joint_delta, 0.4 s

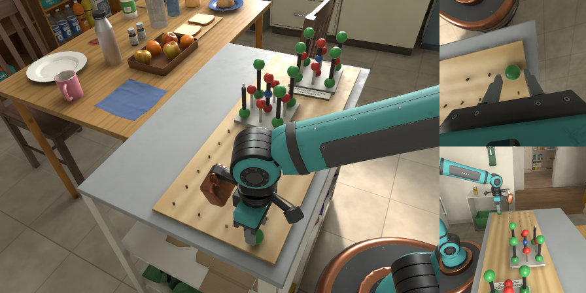R joints -20 -16 128 0 68 20, 446 140 54, 0 0 -100, 0 100 0, 46. Camera 288 502 689, 39 -61 -69, -88 -47 -7

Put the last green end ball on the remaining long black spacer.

R500508519500473499500
